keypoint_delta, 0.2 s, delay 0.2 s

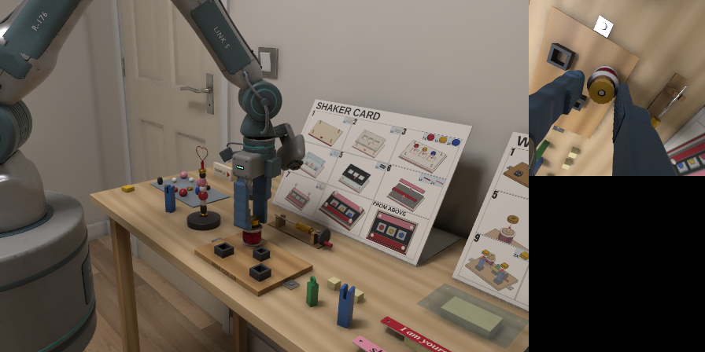R -6 380 849, 0 100 0, 59 0 81, 43. Base. Camera 1245, 1 32 95, 100 -2 0

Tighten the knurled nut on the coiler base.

R482499501559501493443501510 B500500500
